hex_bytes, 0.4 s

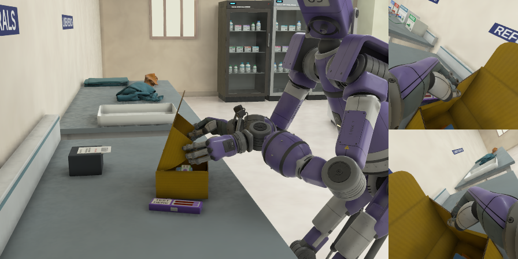R -14 363 1442, -92 33 -22, -28 -12 95, 0, tips 16 38 124, 20 53 126, 4 51 124, -12 46 120. L -17 364 1228, -90 33 27, 33 13 94, 0, tips 19 -35 125, 27 -50 126, 4 -48 124, -12 -46 120. Base. Camera 1311, 0 24 97, 100 0 0

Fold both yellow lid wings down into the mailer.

6FF7D77D7776817771FFF7E78027FB80080080080080080080080080070D8287E289681F87BFFF80F7FF7F88008008008008187F2800800800800800800
